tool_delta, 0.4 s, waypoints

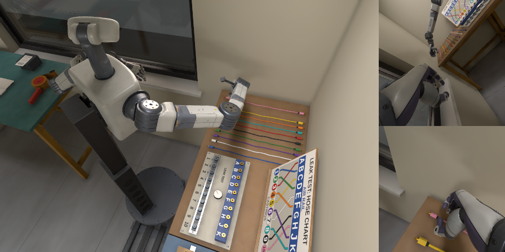R 159 1143 1063, -29 95 10, 31 0 95, 15, tips 17 25 106, 17 67 108, 6 44 75, -10 40 66, -21 39 60. L -387 1082 1163, 38 92 10, -87 32 38, 10, tips 16 -29 124, 16 -64 125, 6 -44 73, -10 -40 66, -21 -39 59. Base. Camera 1203, -7 81 58, 100 8 0

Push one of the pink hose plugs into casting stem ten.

R484509498498500506497t500502500i499500500m500500500r500500501l500500499 L500501500500500500506t499505501i499495501m500500501r500500501l500500501 B500500500
